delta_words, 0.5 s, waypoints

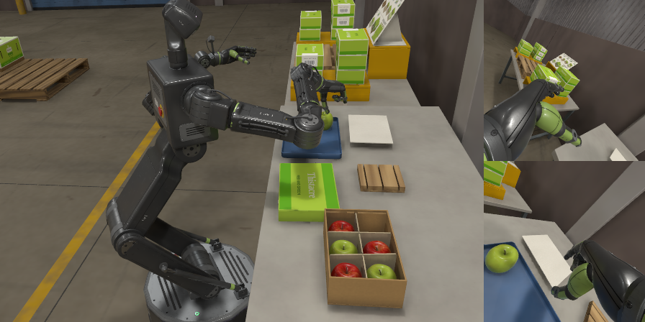R 322 679 1569, 28 95 11, 88 -30 38, 43, tips 15 7 125, 15 87 125, 6 43 74, -10 40 66, -22 39 60. L 8 604 2006, 95 22 -24, -28 18 -94, 96, tips 15 12 123, 21 -106 124, 4 -106 125, -13 -107 122, -28 -104 102. Base. Camera 1693, -3 50 87, 100 5 0

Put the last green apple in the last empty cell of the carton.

R left 19 down 26 away 133 tipnear 8 ccw 13 tipleft 15 open 1t500500500m500500500r500500500l501500499 L away 1 tipaway 0m500500500r500500500 B500500500
